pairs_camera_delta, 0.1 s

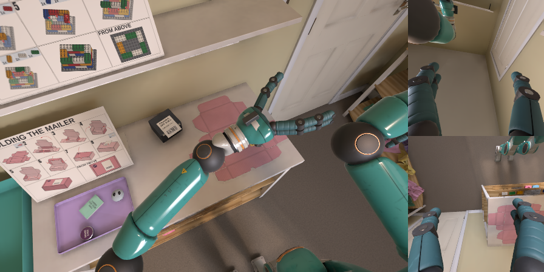R 588 -13 592, 1 49 87, -91 36 -19, 126, tips 0 -75 146, 12 74 147, -12 74 147. L 205 -84 439, 83 -55 -6, -43 -71 57, 126, tips 0 75 145, 12 -74 147, -12 -74 147. Base. Camera 891, -1 -49 -87

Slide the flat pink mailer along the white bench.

R: position x=+0 y=+0 z=+0 | L: position x=-22 y=-18 z=+37 rotation rx=-8.6 ry=-2.6 rz=-11.1 | base forward=+0 left=+0 turn_left=+0.0
